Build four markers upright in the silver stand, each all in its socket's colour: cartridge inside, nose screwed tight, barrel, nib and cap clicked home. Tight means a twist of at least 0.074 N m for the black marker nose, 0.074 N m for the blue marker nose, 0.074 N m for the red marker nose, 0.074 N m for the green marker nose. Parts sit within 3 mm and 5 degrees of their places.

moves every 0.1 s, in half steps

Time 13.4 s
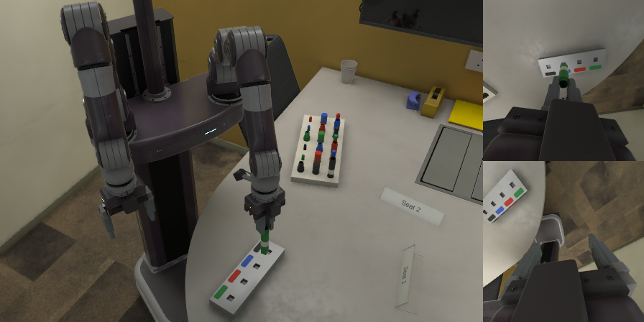C541 R431719444500600500416500446094e418607484 L512740456501600501417501444018e502631501

L420502421497514502500
L421504425
L430508436
L444512449
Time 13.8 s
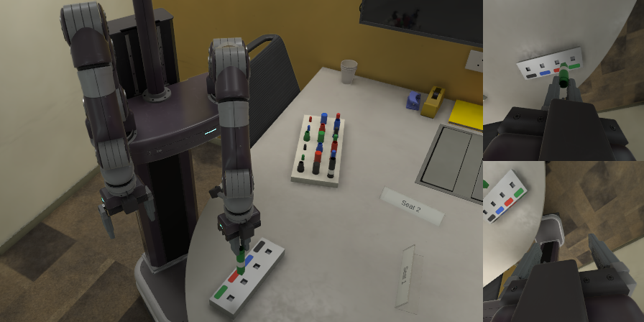C541 R431719444500600500416500446094e418607484 L496741441501600500414501450018e493639494

L462516468
L480516485
L494510494
hold
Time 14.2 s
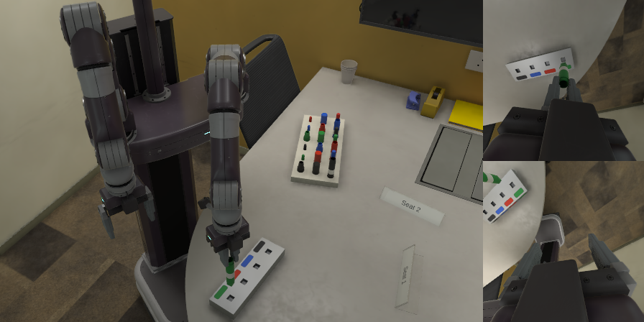C541 R431719444500600500416500446094e418607484 L490744436500600500414500450018e490645491

hold
hold
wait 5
R501496504 L502500506
R502496506
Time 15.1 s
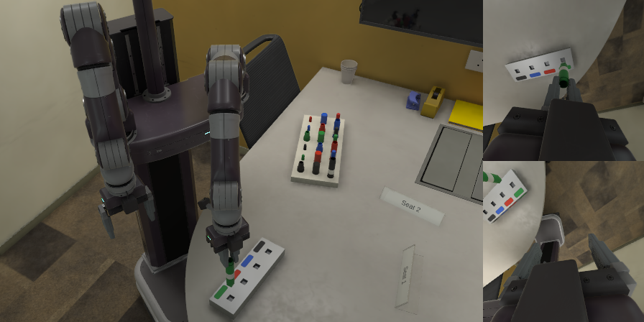C541 R431719444500600500416500446094e418607484 L491744436500600500414500450018e490645491

hold
hold
hold
L501506504
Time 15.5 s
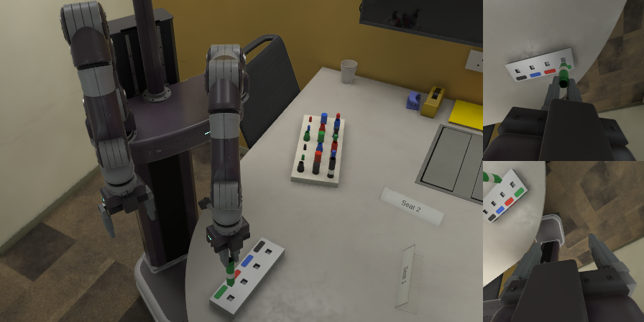C541 R431719444500600500416500446094e418606485 L491745436500600500414500450018e490645491

L501516504
L498532508502502499500
L498546511502504499500
L498554511502506499500
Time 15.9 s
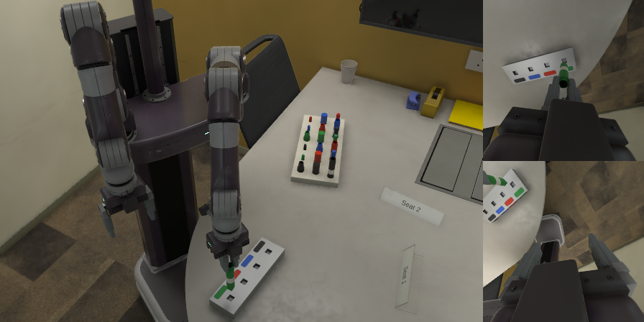C541 R431719445500600500416500446094e418606485 L490753437501600501413501451018e489649490

L498554508500506500500
L500540507
L501524504
L501508504500500500500
